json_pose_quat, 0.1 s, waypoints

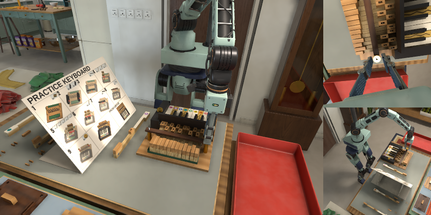R 563 251 107, 2 -3 -100, -99 -15 -1, 34. Base. Camera 1150 294 579, -79 -30 -54, -35 94 0
{"arm": {"position": [0.563, 0.251, 0.107], "rotation": [0.004, 0.758, -0.652, 0.016], "gripper": 0.034}, "base": [0.000, 0.000, 0.000]}

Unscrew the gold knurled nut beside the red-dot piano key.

{"arm": {"position": [0.564, 0.251, 0.107], "rotation": [0.000, 0.577, -0.817, 0.016]}}
